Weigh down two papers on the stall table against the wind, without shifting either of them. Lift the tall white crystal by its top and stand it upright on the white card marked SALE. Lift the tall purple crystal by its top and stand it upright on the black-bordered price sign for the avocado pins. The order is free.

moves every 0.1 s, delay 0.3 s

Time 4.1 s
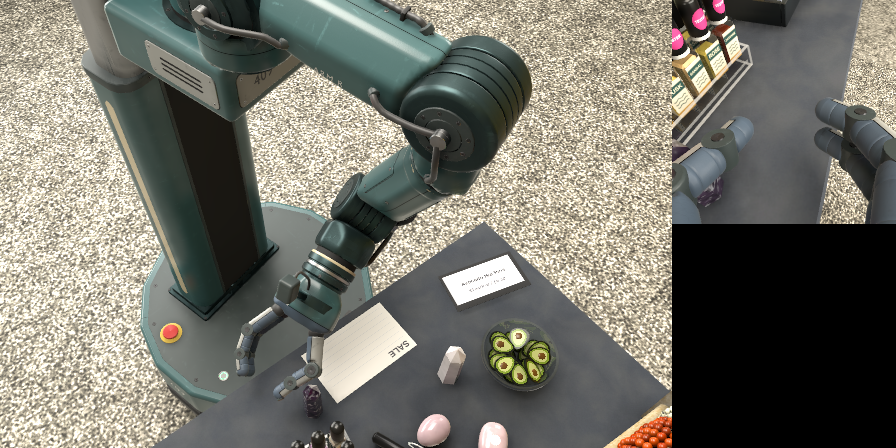C554 R479670314449542425418500557034t500476622i510524623m490524623e527594345

R530488507
R531495498
R521505488
R508512481
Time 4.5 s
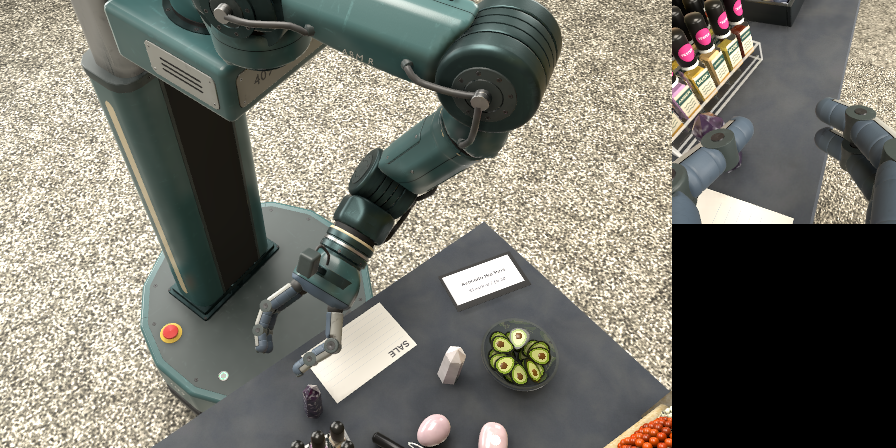C554 R486665320449542425417500556034t500476622i510524623m490524623e535588353

R498513481
R493512485
R492509489
R493506493
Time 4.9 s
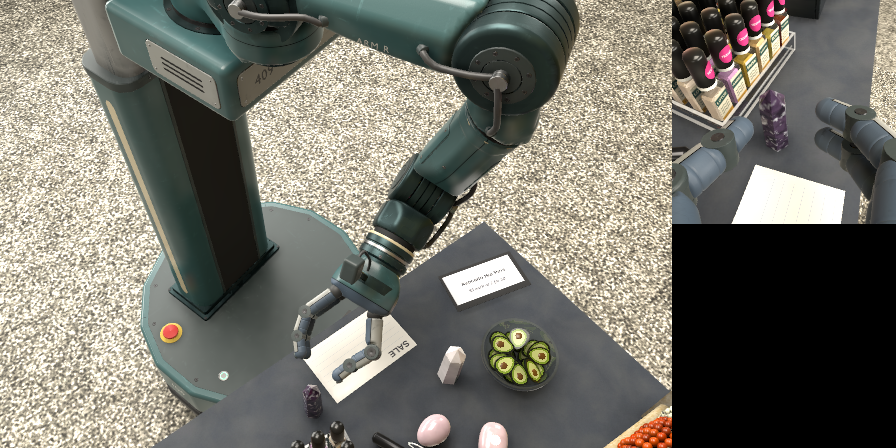C554 R496666316448542425418500557034t500476622i510524623m490524623e536586353

hold
hold
R499499500
hold
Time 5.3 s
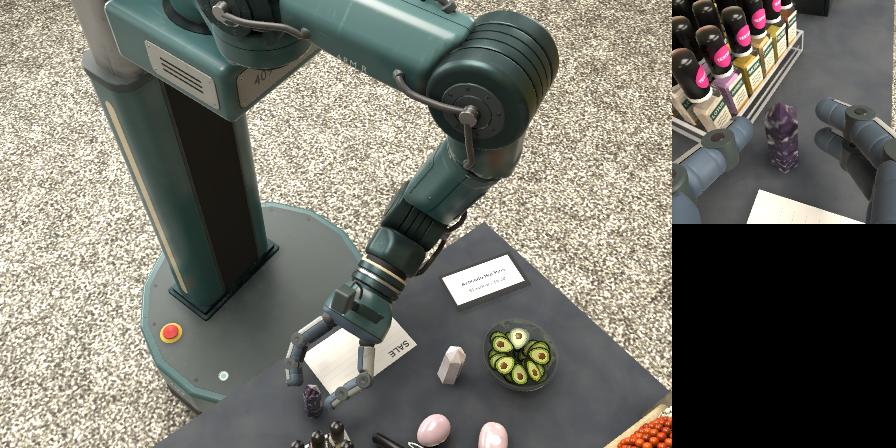C554 R493670311448542425418500557034t500476622i510524623m490524623e532590348

hold
R498499500
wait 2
Rt500501500i500498500m500498500
R500501500t500502500
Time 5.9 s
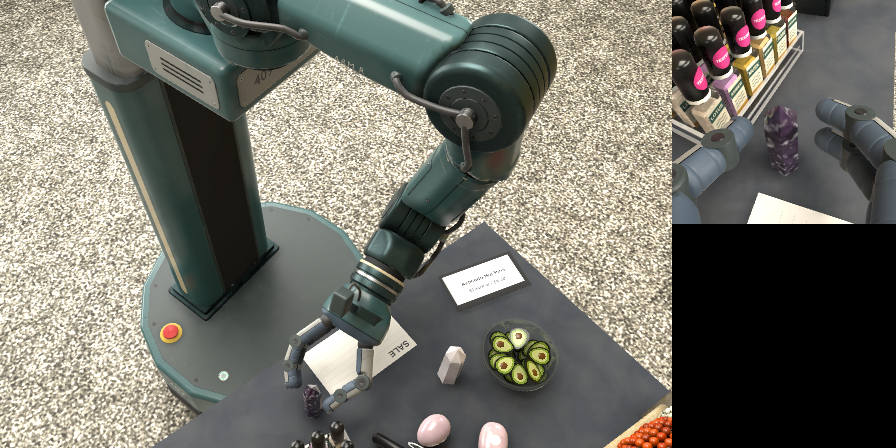C554 R493670310449542425418500557034t500476622i510524623m490524623e532590347

R501502500t500506499i500495499m500495499
Rt500505500i500494500m500494500
Rt500505500
Rt500504500i500495500m500495500
Rt500504500i500495500m500495500
